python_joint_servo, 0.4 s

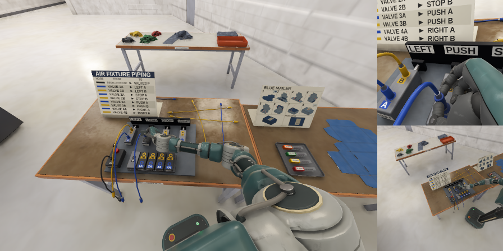R joints 37 24 -65 85 -5 -41 119, 623 47 927, 33 66 -68, 90 -43 3, 2, tips 18 35 106, 18 60 108, 6 44 67, -10 40 60, -19 36 57. Torso joints 845. Base. Head -23 50. Camera 122 -33 1561, 59 -25 -77, -39 -92 0
arm.servo_j([0.637, 0.420, -1.138, 1.484, -0.085, -0.709, 2.075])
arm.gripper.move(0.002)
arm.move_thumb(0.018, 0.035, 0.106)
arm.move_index(0.018, 0.060, 0.108)
arm.move_middle(0.006, 0.044, 0.067)
arm.move_ring(-0.010, 0.040, 0.060)
arm.move_little(-0.019, 0.036, 0.057)
torso.move(0.845)
base.move(0.000, 0.000, 0.000)
head.move(-0.398, 0.880)

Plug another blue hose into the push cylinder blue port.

arm.servo_j([0.604, 0.413, -1.120, 1.456, -0.136, -0.660, 2.104])
arm.gripper.move(0.000)
arm.move_thumb(0.021, 0.058, 0.091)
arm.move_index(0.023, 0.037, 0.092)
arm.move_ring(-0.010, 0.040, 0.061)
head.move(-0.397, 0.878)
